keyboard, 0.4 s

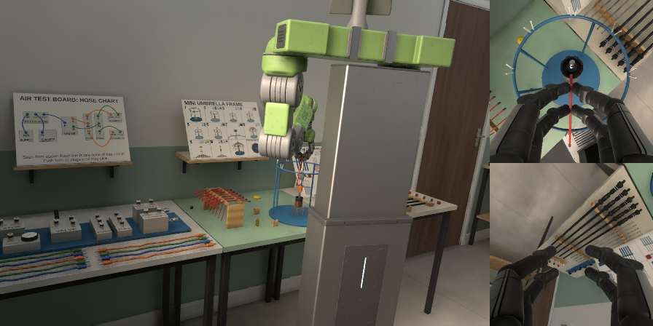R 718 261 1697, 21 88 42, -95 9 30, 39, tips 18 -28 147, 18 27 146, -18 27 146, -18 -27 146. L 290 333 1703, 9 93 35, 97 0 -26, 0, tips 18 6 146, 18 -8 146, -18 -8 146, -18 6 146. Base. Camera 639, 2 22 98, 100 -7 0

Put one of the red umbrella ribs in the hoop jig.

L> d1 f3 w3
